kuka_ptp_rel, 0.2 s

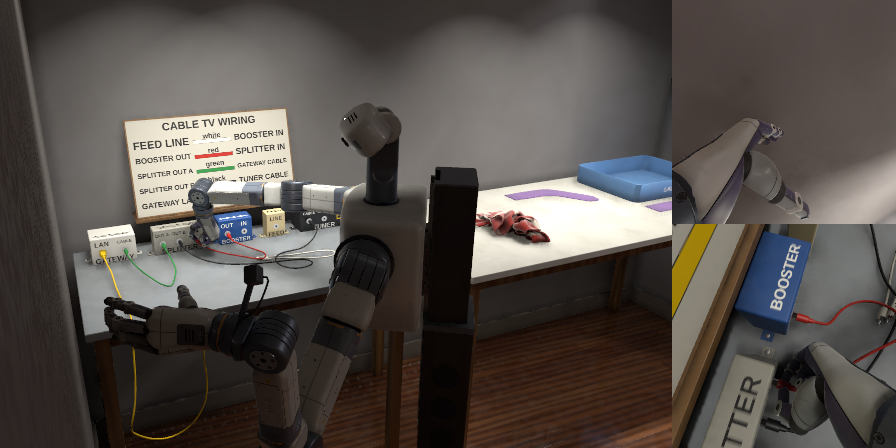R joints 78 39 -74 35 -117 79 -17, 720 -532 32, 67 -5 -74, -70 -37 -61, 1, tips 16 35 106, 19 56 109, 7 45 63, -11 43 56, -22 42 51. L joints 19 36 71 124 78 -90 69, 371 501 386, 75 -66 1, -66 -75 -9, 96, tips 15 12 123, 21 -106 124, 4 -106 125, -13 -107 122, -28 -104 102. Torso joints 588. Base. Camera -66 1326 849, 15 -92 -36, -99 -16 0

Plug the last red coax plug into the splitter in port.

R: GRIP(0.4)
R: SET_thumb({thumb_x -1.4, thumb_y -15.7, thumb_z 8.7})
R: SET_index({index_x -2.8, index_y 17.9, index_z 9.8})
R: SET_middle({middle_x 0.0, middle_y 0.3, middle_z 4.8})
R: SET_ring({ring_x 0.4, ring_y -1.7, ring_z 4.2})
R: SET_little({little_x -0.1, little_y -1.2, little_z 4.3})
